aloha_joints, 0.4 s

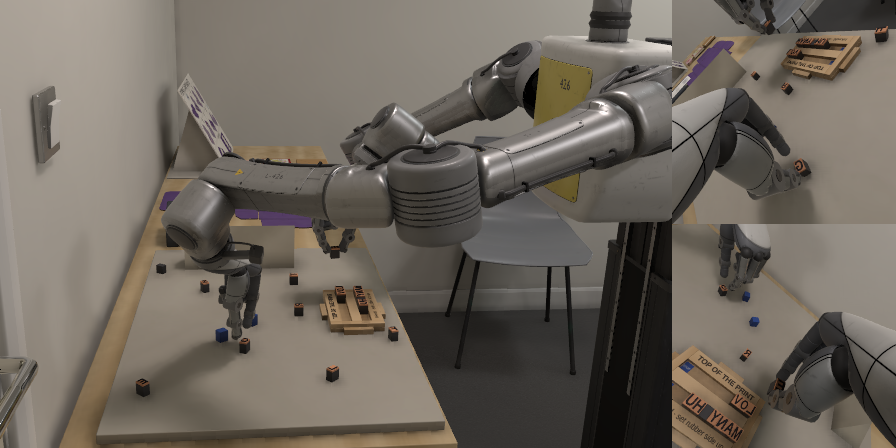R joints 50 37 -67 139 24 -105 86, 493 -50 126, 0 0 -100, 99 12 0, 4, tips 16 36 134, 17 65 135, 7 47 74, -11 45 66. L joints 69 43 -70 77 117 -71 -75, 658 135 62, 0 0 -100, 40 92 0, 10, tips 15 -32 135, 16 -69 136, 7 -47 80, -11 -43 71. Torso joints 718. Base. Camera 646 1223 577, -11 -95 -31, -99 11 3
[1.208, 0.753, -1.215, 1.345, 2.037, -1.238, -1.308, 0.09, 0.015, -0.032, 0.135, 0.016, -0.069, 0.136, 0.007, -0.047, 0.080, -0.011, -0.043, 0.071, 0.866, 0.645, -1.171, 2.424, 0.425, -1.839, 1.504, 0.04, 0.016, 0.036, 0.134, 0.017, 0.065, 0.135, 0.007, 0.047, 0.074, -0.011, 0.045, 0.066, 0.718, 0.000, 0.000, 0.000]

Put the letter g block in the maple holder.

[1.207, 0.753, -1.215, 1.345, 2.037, -1.238, -1.309, 0.09, 0.015, -0.032, 0.135, 0.016, -0.069, 0.136, 0.007, -0.047, 0.080, -0.011, -0.043, 0.070, 0.840, 0.505, -1.289, 2.306, 0.301, -1.901, 1.632, 0.00, 0.016, 0.040, 0.133, 0.018, 0.061, 0.134, 0.007, 0.047, 0.074, -0.011, 0.044, 0.066, 0.718, 0.000, 0.000, 0.000]
